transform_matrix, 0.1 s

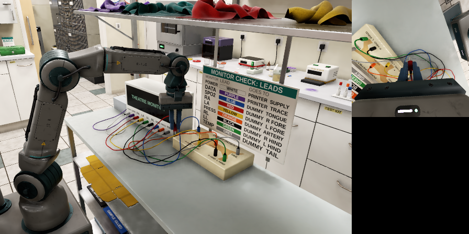R 504 -152 1030, 0 2 -100, -89 46 0, 12. Base. Camera -20 -827 1437, 56 72 -40, 79 -61 1
matrix: -0.458 -0.889 0.003 0.504 -0.889 0.458 0.016 -0.152 -0.015 0.005 -1.000 1.030; gripper: 0.012
base: 0.000 0.000 0.000

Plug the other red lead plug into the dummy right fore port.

matrix: -0.518 -0.851 0.090 0.558 -0.836 0.526 0.158 -0.138 -0.182 0.007 -0.983 1.046; gripper: 0.000
